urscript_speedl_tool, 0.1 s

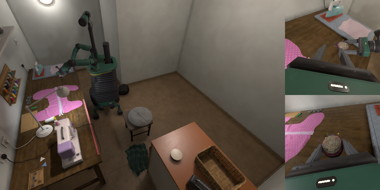R -1284 1365 1936, -54 53 -65, -77 0 64, 69. L -1233 1242 1803, -65 61 45, 55 -2 83, 50. Base. Camera 2211, 3 67 74, 100 -4 0

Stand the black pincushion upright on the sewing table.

speedl(in_tool([0.050, 0.014, 0.094, 0.45, 0.01, -0.38]), a=5) # right
rq_move(98) # right
speedl(in_tool([0.004, 0.008, 0.164, -0.22, 0.16, 0.23]), a=5) # left
rq_move(139) # left
set_base([0.000, 0.000, 0.00])
